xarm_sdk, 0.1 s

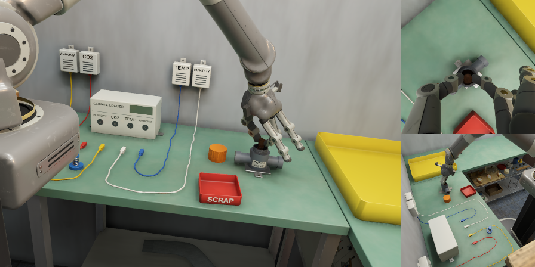R 613 -442 106, 28 -22 -94, -62 -78 0, 15, tips 0 -21 175, 30 114 166, 0 17 177, -30 113 166. Base. Camera -341 -361 507, 91 11 -40, 16 -98 10
arm.set_servo_cartesian([612.8, -442.3, 105.6, -179.9, -20.7, -38.7])
arm.set_gripper_position(85)
arm.move_thumb(0.0, -21.3, 175.1)
arm.move_index(30.3, 114.0, 165.7)
arm.move_middle(0.0, 17.2, 177.4)
arm.move_ring(-30.3, 113.3, 165.7)
base.move(0.0, 0.0, 0.0)

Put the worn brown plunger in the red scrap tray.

arm.set_servo_cartesian([612.9, -442.4, 128.4, -179.9, -20.7, -38.7])
arm.set_gripper_position(4)
arm.move_thumb(0.0, -12.6, 172.3)
arm.move_index(30.3, 106.0, 170.7)
arm.move_middle(0.0, 3.4, 172.5)
arm.move_ring(-30.3, 105.3, 170.8)
